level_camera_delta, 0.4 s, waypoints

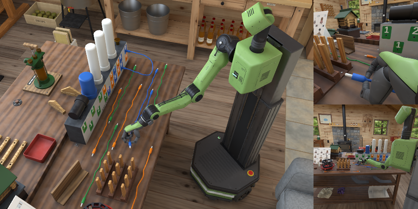R -151 1493 970, -13 80 -59, -99 -10 8, 0, tips 18 37 106, 20 53 107, 7 44 67, -10 41 60. Base. Camera 2345, 0 76 65, 100 0 0

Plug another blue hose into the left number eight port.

R513389533493502518501t502513493i502488493m500500496r500501497 B500500500
